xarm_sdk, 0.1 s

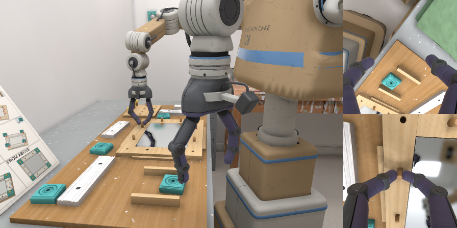R 447 -225 56, 0 0 -100, -96 29 0, 5, tips 0 -11 145, 0 10 146. L 356 349 170, 0 0 -100, 91 41 0, 80, tips 0 48 146, 0 -48 146. Base. Camera 465 691 374, -14 -94 -30, -99 16 -3
right.set_servo_cartesian([447.0, -225.3, 55.6, -179.9, -0.2, -106.6])
right.set_gripper_position(31)
right.move_thumb(0.0, -11.4, 145.0)
right.move_index(0.0, 9.8, 145.7)
left.set_servo_cartesian([356.2, 349.0, 170.2, -179.9, 0.3, 114.0])
left.set_gripper_position(538)
left.move_thumb(0.0, 48.4, 146.1)
left.move_index(0.0, -48.0, 146.3)
base.move(0.0, 0.0, 0.0)

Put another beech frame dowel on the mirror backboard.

right.set_servo_cartesian([446.8, -225.1, 54.3, -179.9, -0.2, -106.6])
right.set_gripper_position(0)
right.move_thumb(0.0, -10.9, 144.5)
right.move_index(0.0, 8.9, 145.2)
left.set_servo_cartesian([356.3, 349.0, 170.1, -179.9, 0.2, 114.0])
left.set_gripper_position(540)
left.move_thumb(0.0, 48.7, 146.1)
left.move_index(0.0, -48.1, 146.2)
